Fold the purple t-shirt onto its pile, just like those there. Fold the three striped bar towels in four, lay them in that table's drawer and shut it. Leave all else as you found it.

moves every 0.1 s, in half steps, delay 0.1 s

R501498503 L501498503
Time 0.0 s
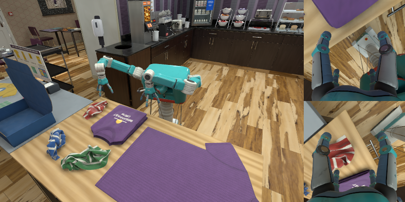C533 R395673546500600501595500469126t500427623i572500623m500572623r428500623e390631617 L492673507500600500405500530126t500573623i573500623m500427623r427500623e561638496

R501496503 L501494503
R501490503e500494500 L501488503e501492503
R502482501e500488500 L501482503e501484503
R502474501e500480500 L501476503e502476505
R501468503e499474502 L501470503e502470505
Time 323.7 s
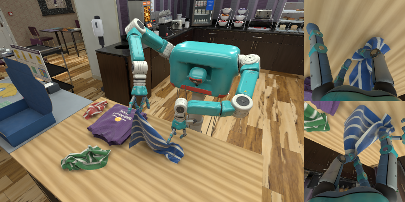C533 R480627416496592461581480444000t500493625i575500622m500505627r425500622e475544500 L536679419500600499572500430026t500520623i592500612m500481623r404500608e607620410

L473506497500488500500
L460512498500486500500
L457516498500484500500
L460520496500480500500
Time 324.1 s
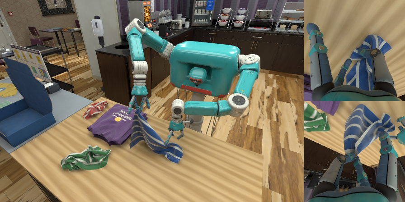C533 R480627416496592461581480444000t500493625i575500622m500505627r425500622e475544500 L529682418500600500577500437026t500520623i592500612m500481623r404500608e600620415

L467524496501480502500
L476528495501484502500
L484532496500488500500
L491534496
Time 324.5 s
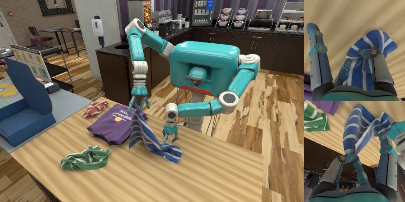C533 R480627416496592461581480444000t500493625i575500622m500505627r425500622e475544500 L523688416500600500585500448026t500520623i592500612m500481623r404500608e593622421

L494532497
L496526498
L497520499
hold
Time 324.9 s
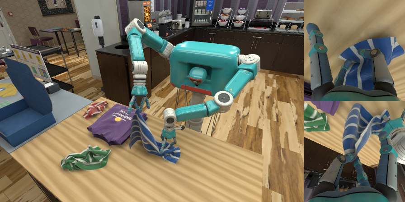C533 R480627416496592461581480444000t500493625i575500622m500505627r425500622e475544500 L521695416500600500586500449026t500520623i592500612m500481623r404500608e591624425

L501500502
hold
hold
hold
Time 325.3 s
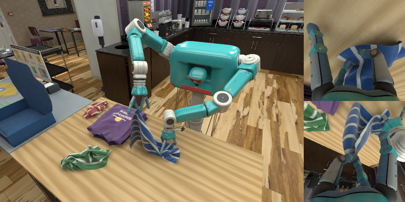C533 R481627416496592461581480444000t500493625i575500622m500505627r425500622e475544500 L521696416500600500586500449026t500520623i592500612m500481623r404500608e591624425

hold
hold
hold
L501498502
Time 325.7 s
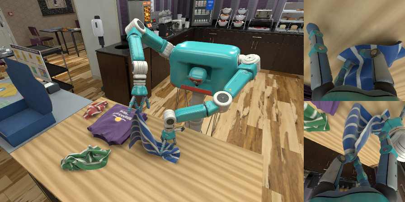C533 R480627416496592461581480444000t500493625i575500622m500505627r425500622e475544500 L521696416500600500586500449026t500520623i592500612m500481623r404500608e591624425

L501500502
L501502502
L501502502
L501502502
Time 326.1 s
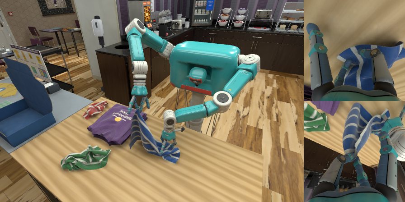C533 R480627416496592461581480444000t500493625i575500622m500505627r425500622e475544500 L521696416500600500586500449026t500520623i592500612m500481623r404500608e590624426

L501502502
L501502502
L503502501
hold
L501502502
hold
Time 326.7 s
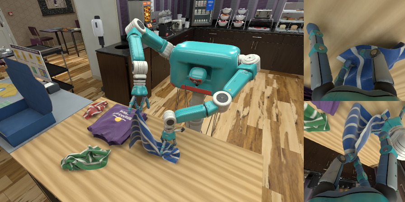C533 R481627416496592461581480444000t500493625i575500622m500505627r425500622e475544500 L521697416500600500586500449026t500519623i592500612m500481623r404500608e590624426

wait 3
Lt500496500m500504500
hold
Lt500496500m500504500
Lt500496500m500504500
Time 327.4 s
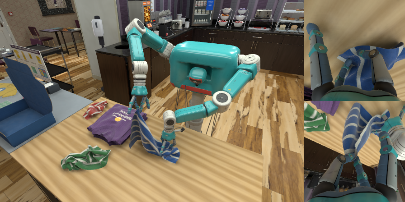C533 R481627416496592461581480444000t500493625i575500622m500505627r425500622e475544500 L521697416500600500586500449018t500515623i592500612m500484623r404500608e590624426

Lt500496500m500504500
Lt500496500m500504500
Lt500496500m500504500
Lt500496500m500505500
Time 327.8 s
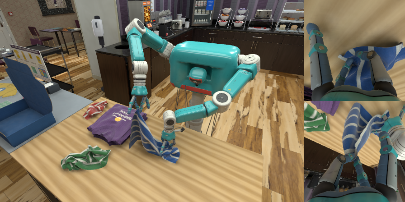C533 R481627416496592461581480444000t500493625i575500622m500505627r425500622e475544500 L521697416500600500586500449011t500511623i592500612m500487623r404500608e590624426

Lt500496500
Lt500495500m500506500
Lt500495500m500501500
Lt500495499m500500499
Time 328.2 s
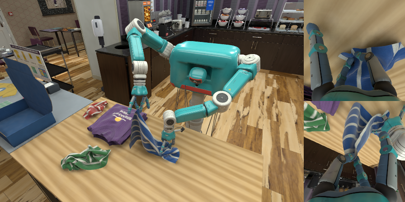C533 R481627416496592461581480444000t500493625i575500622m500505627r425500622e475544500 L521697416500600500586500449004t500507624i592500612m500490624r404500608e590624426

Lt500494499
L503502501t500495500
hold
Lt500494496i503500497m500512494r501500501
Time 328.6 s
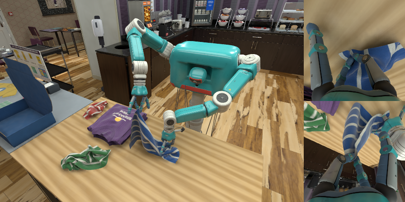C533 R481627416496592461581480444000t500493625i575500622m500505627r425500622e475544500 L521697416500600500586500449002t500502624i592500612m500487624r404500608e590624426

L501502502t500485488i501500499m500526484r504500503
Lt500478481i498500501m500535473r505500504
Li496500503m500534473r505500504
Li496500503r505500504
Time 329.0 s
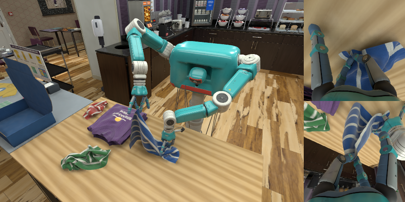C533 R481627416496592461581480444000t500493625i575500622m500505627r425500622e475544500 L521697416500600500586500449000t500502623i588500615m500489623r408500611e590624426

Lr505500504
L503502501i499500500r506500504
Lr506500504
Lr506500504
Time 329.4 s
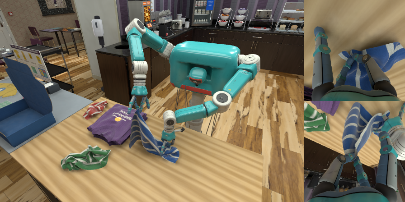C533 R481627416496592461581480444000t500493625i575500622m500505627r425500622e475544500 L521697416500600500586500449000t500502622i583500619m500489623r413500616e590624426

Li502500499r506500503
Lr506500503
Lr506500503
hold
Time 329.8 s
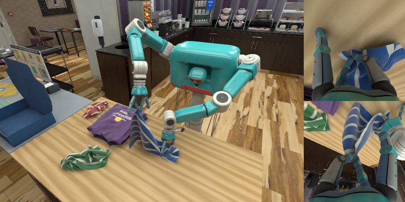C533 R481627416496592461581480444000t500493625i575500622m500505627r425500622e475544500 L521697416500600500586500449000t500502622i584500618m500489623r420500619e590624426

Lr504500502
Lr504500502
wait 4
R500496504 L504488500500502500500
R501494506 L509472499500506500500
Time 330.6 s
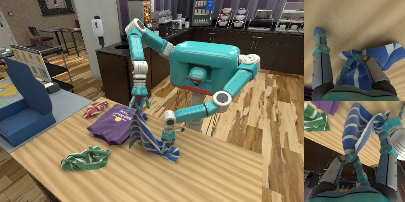C533 R480627416496592461581480444000t500493625i575500622m500505627r425500622e475543500 L521696416500600500585500448000t500502623i584500618m500489623r423500621e591624425

R504492507 L511456498500510500500r502500501
R505490509498502501500 L512446497500514500500
R505490509500502500500 L516444495500518500500
R505490509502504499500 L520446495502522499500
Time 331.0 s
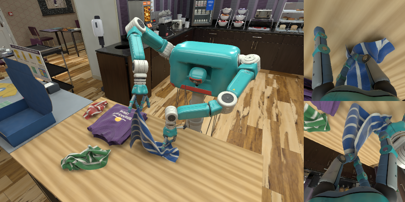C533 R481626417496592461580480444000t500493625i575500622m500505627r425500622e475542501 L524686415500600500580500440000t500502623i585500618m500489623r424500621e595620419

R505492509503504498500 L524448493502524499500
R505492509503504498500 L525448492500526500500
R508490509503506498500 L530450492500528500500
R508490509505506497500 L533452490500530500500
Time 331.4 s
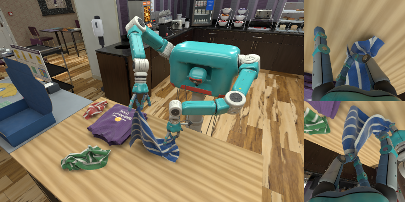C533 R482625419496593464578480440000t500493625i575500622m500505627r425500622e476541502 L529676413500600500566500425000t500502623i585500618m500489623r424500622e601616412

R508492509505506497500 L535454489500528500500
R507492508503506498500 L534454487500528500500
R508492509503506498500 L536454486500528500500
R508492509505504497500 L539454487500528500500
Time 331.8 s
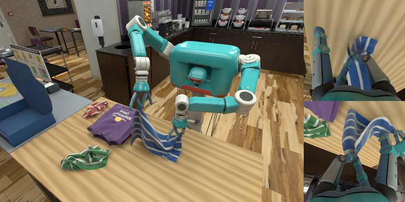C533 R483624420496594467574481436000t500493625i575500622m500505627r425500622e477540502 L537666410500600500549500413000t500502623i585500618m500489623r424500622e609611406

R508490509505504497500 L539454487500528500500
R506490510503506498500 L537454488500528500500
R508490509503506498500 L535454489499526498500
R508492509503506498500 L533452490500524500500
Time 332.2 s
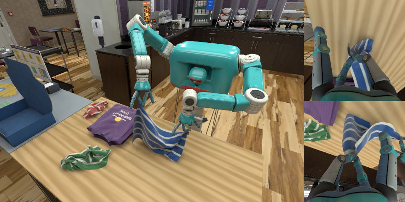C533 R485622422497595470572482433000t500493625i575500622m500505627r425500622e477539502 L545657407500600500530500405000t500502623i585500618m500489623r424500622e617606401

R508492509502504496500 L532452488500524500500
R508492509504504495500 L534454487500524500500
R508492509505506497500 L532454488500522500500
R508492509503506498500 L533452490499522498500
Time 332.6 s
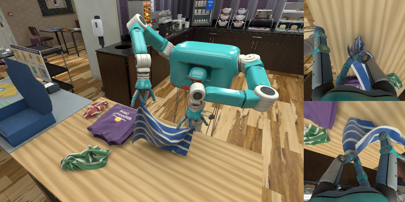C533 R486621424498596473568482429000t500493625i575500622m500505627r425500622e478538503 L552647404500600500512500401000t500502623i585500618m500489623r424500622e624600398

R510492508503504498500 L533452490499522498500
R508492509503504498500 L533454490500522500500
R510490508503506498500 L532454488500522500500
R510490508503506498500 L534454487500522500500
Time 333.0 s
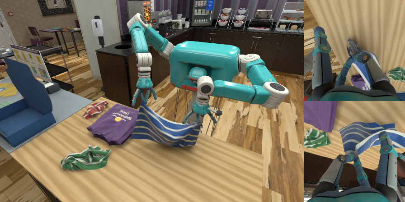C533 R488620425499597476565483426000t500493625i575500622m500505627r425500622e479537503 L559637401500600500496500400000t500502623i585500618m500489623r424500622e630595396

R510492508505504497500 L535452489500522500500e534466494
R511492510505504497500 L533454490500522500500e532456495
R511492510503506498500 L532454488500522500500e531460498
R510492508503506498500 L533454490500522500500e532464500
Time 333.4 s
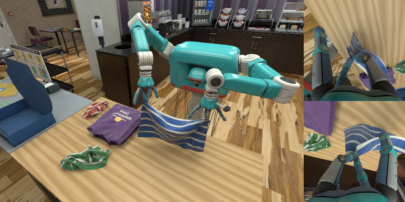C533 R490619427500598479562484423000t500493625i575500622m500505627r425500622e479536503 L566628398500600500479500402000t500502623i585500618m500489623r424500622e637587395

R510492508503504498500 L532456491500522500500e533460501
R507494508503504498500 L527462491502518499500e524468502
R506494506 L521470492501514497500
R505494504502502499500 L516478495500510500500
